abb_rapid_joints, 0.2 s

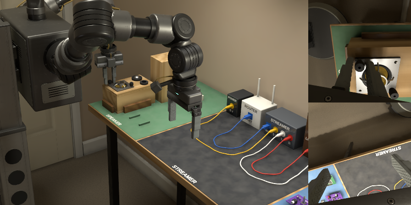R joints 18 129 -28 112 -71 32 101, 260 -626 1072, 0 0 -100, 0 100 0, 110. L joints 112 10 -111 133 -63 5 111, 361 95 914, 0 0 -100, 99 -16 0, 23. Torso joints 684. Camera -460 -1711 1782, 45 78 -44, 87 -50 0
T_ROB_R: MoveAbsJ [18.5,129.2,-27.9,111.7,-70.7,32.2,101.2], vmax, fine, tool0;
T_ROB_R: g_MoveTo 110.0;
T_ROB_L: MoveAbsJ [112.2,10.0,-111.0,133.0,-63.1,4.8,110.8], vmax, fine, tool0;
T_ROB_L: g_MoveTo 23.5;
Set_torso [684.4];

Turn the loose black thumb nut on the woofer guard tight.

T_ROB_R: MoveAbsJ [18.5,129.1,-27.9,111.8,-70.7,32.1,101.3], vmax, fine, tool0;
T_ROB_L: MoveAbsJ [112.1,10.2,-111.0,132.9,-62.9,5.2,141.4], vmax, fine, tool0;
Set_torso [685.2];
